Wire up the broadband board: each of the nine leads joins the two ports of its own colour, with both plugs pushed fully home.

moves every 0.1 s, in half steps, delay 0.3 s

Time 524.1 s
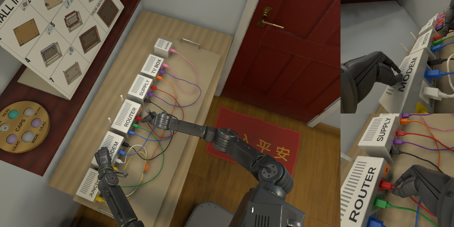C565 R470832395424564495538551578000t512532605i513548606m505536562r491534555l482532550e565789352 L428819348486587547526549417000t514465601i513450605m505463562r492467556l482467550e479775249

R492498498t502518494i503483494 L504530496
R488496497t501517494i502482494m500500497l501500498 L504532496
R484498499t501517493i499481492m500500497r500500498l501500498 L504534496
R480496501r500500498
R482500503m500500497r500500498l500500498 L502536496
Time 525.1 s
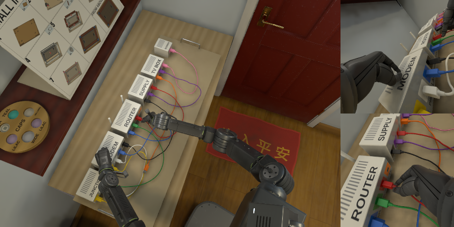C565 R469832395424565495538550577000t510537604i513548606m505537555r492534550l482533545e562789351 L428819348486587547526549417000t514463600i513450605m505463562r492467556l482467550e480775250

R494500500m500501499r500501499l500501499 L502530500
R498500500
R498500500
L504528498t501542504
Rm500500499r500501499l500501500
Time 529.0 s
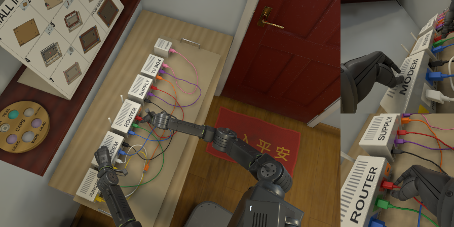C565 R469832396424564495537551577012t513522604i513557605m505536559r492533554l482533549e565789352 L428816349486588546526548416012t514481605i513450605m505463562r492467556l482467550e476773246

R518466503510466505500t500501500m500500502 L543446477t500479500
R512472503512460507500 L545454475t500477499
R510474501515454509500 L543464475t501483498
R508476500515454509500e535482524 L539474476t500491499
R508476496515452509500 L535484476
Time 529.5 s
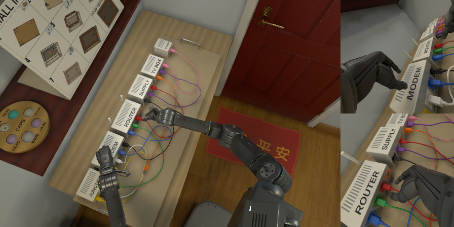C565 R473824396424563486524548585014t512520604i513559605m505536562r492534555l482533550e573789357 L434805345486588545526547416012t512481606i513450605m505463562r492467556l482467550e469768235

R508476494515452509500 L529492478
R507478488515452509500 L519496485
R505476484515454509500
R505478478515454509500
R502478474515452509500
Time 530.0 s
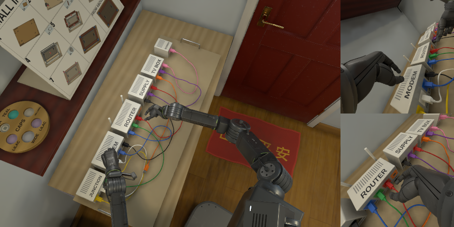C565 R475819395428561467490539592014t512520604i513559605m505536562r492534555l482533550e580785361 L440802341486588545526547416003t512472605i513450605m505463562r492467556l482467550e468771228

R504478468515452509500
R502478462515452509500
R501478456515452509500
R501480452513452509500
R501484446513452509500
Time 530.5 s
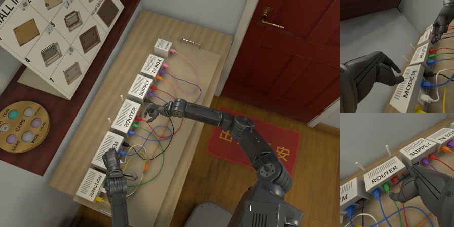C565 R475815389438561450458528586014t512520604i513559605m505536562r492534555l482533550e584783364 L441802341486588545526547416003t512472605i513450605m505463562r492467556l482467550e468771228

R500488440515452509500
R500494434515452509500
R500500430515452509500
R502508424515452509500
R501516420515452509500
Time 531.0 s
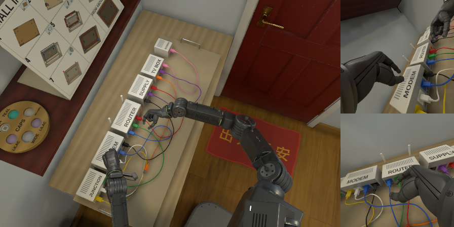C565 R476812378454563438430516569014t512520604i513559605m505536562r492534555l482533550e584783364 L440802341486588545526547416003t512472605i513450605m505463562r492467556l482467550e468771228

R501524412515452509500
R501530408515454509500
R501534410512458507500
R501536416510462507500
R502534428506474506500
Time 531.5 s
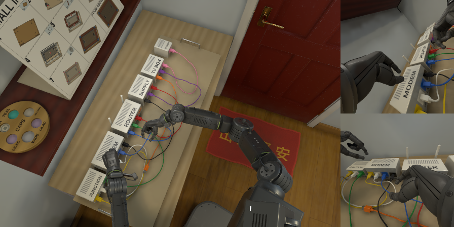C565 R476816361472568432410505542014t512520604i513559605m505536562r492534555l482533550e582786361 L440802341486588545526547416003t512472605i513450605m505463562r492467556l482467550e468771228

R502530438
R504520458502494500500
hold
hold
hold
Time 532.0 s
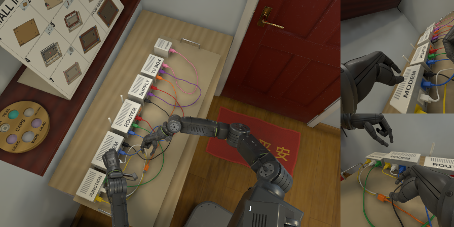C565 R477823347482571431403500526014t512520604i513559605m505536562r492534555l482533550e581791357 L440802341486588545526547416003t512472605i513450605m505463562r492467556l482467550e468771228

hold
hold
hold
R504496496
hold
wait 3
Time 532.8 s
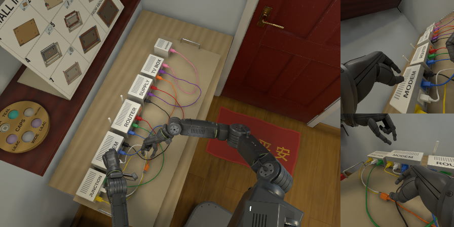C565 R477823346482571432403500526014t512520604i513559605m505536562r492534555l482533550e581791357 L440802341486588545526547416003t512472605i513450605m505463562r492467556l482467550e468771228

R501514488506508508500e514506497
R503530476513516515500
R504544464517522523500
R504546460519524525500
R502546458515520523500
R500546462511516517500
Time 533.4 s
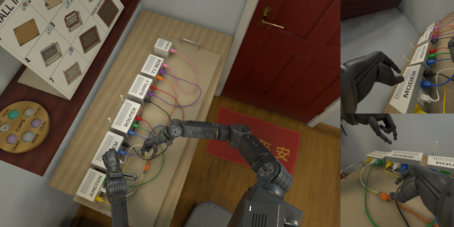C565 R477827344475573436405495531014t512520604i513559605m505536562r492534555l482533550e585793356 L440802341486588545526547416003t512472605i513450605m505463562r492467556l482467550e468771228

R496544468
R494538474
R497526482502502502500
hold
L504498498
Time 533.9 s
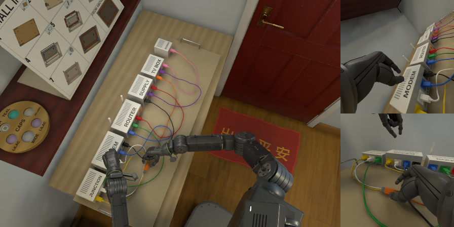C565 R476836337459574446411480540014t512520604i513559605m505536562r492534555l482533550e589800349 L440802341486588545526547416003t512472605i513450605m505463562r492467556l482467550e468771228

Rt500501500i500498500
Rt500503500i500496500
hold
Rt499503500i500496500
Rt499503500i500496500
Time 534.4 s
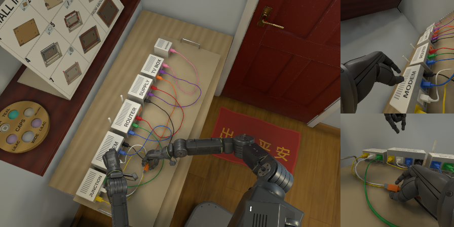C565 R475839335458574447411479541012t513522604i513558605m505536562r492534555l482533550e589801348 L441802341486588545526547416003t512472605i513450605m505463562r492467556l482467550e468771228

Rt499500500i500498500
Rt500506499i501493499m500500499r500500499l500500499
Rt500508498i502491497m500500497r500500497l500500498
Rt500505499i501494498
Rm500500497l501500498
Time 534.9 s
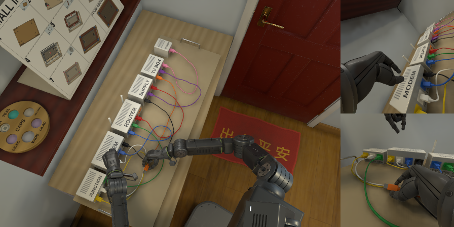C565 R475839335458574447411479541009t514524604i513555606m505536562r492534555l482533550e588801348 L441802341486588545526547416003t512472605i513450605m505463562r492467556l482467550e468771228

R502496498m500500497r500500498l501500498
R502482502
R504468506
R505456510498506500500m500501499r500501499l500501499
R507450510498516500500
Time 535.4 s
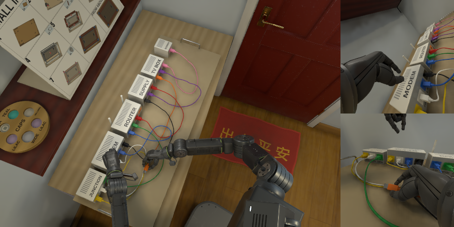C565 R475839335458574447411479541007t514525604i513554605m506536558r492534552l483533547e589801348 L441802341486588545526547416003t512472605i513450605m505463562r492467556l482467550e468771228

R507442510496526500500
R507434510494534500500
R507424514494540500500
R507418516494542500500t500505499i501495499r499501499
R507422518494538500500t500506499i501494499m500500499l500501499
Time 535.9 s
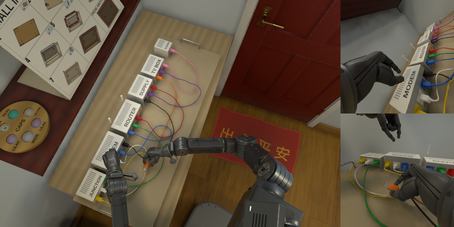C565 R476829337454573450415480549006t514526604i513552605m506537556r492534551l482534546e592803345 L441802341486588545526547416003t512472605i513450605m505463562r492467556l482467550e468771228

R507432516496532500500t500507498i501493498m500500498r500501498
R505454510496520500500t500508498i500492498l500500498
R502476504t501509497i501491497m500500498r500501498l500500498
Rt501510497m500501498
Rt501511497i502490497l500501499
